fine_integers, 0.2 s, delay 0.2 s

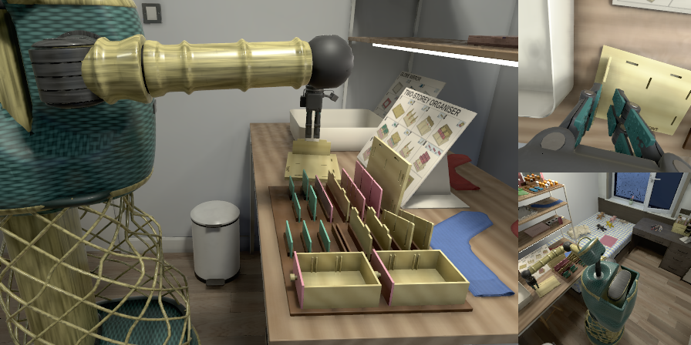R 727 227 104, 2 0 -100, -32 -95 -1, 22. Base. Camera 299 -1027 460, 17 91 -37, 98 -18 1
72695,22717,10373,-30933,5056,-245,2200,0,0,0

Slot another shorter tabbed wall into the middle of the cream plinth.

71632,14146,11942,-30277,8346,-204,2200,-1,0,-2
